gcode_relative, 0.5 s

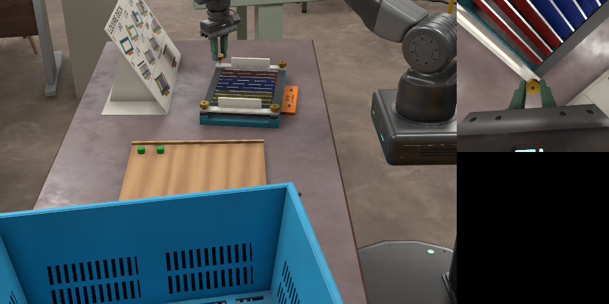R 587 -460 76, 0 0 -100, 74 67 0, 24. Base. Camera 516 1531 951, 2 -85 -53, -100 -1 -2

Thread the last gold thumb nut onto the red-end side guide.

G91 G1 X-0.5 Y0.2 Z-12.0 A0.0 B0.0 C0.0 S0.1
